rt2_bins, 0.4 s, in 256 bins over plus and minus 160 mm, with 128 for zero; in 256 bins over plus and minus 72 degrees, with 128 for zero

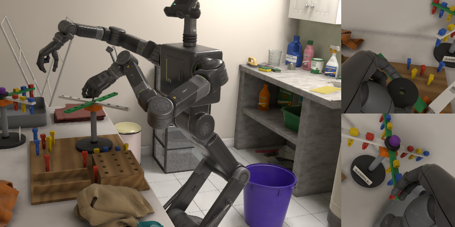R 529 -438 1124, 0 0 -100, 100 0 0, 31, tips 15 24 124, 23 69 125, 6 69 125, -10 40 66, -21 39 60. L 452 -72 1082, 10 -58 -81, -97 -22 4, 33, tips 16 -14 124, 15 -78 125, 6 -45 63, -10 -42 56, -22 -41 51. Base. Camera 1043 1523 1542, -51 -81 -30, -85 52 4

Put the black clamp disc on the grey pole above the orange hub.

0 128 128 128 128 128 128 174 128 128 128 128 128 128 128 128 128 128 128 128 128 128 128 110 97 124 123 124 116 207 128 128 128 128 128 128 128 128 128 128 128 128 128 128 128 128 128 128
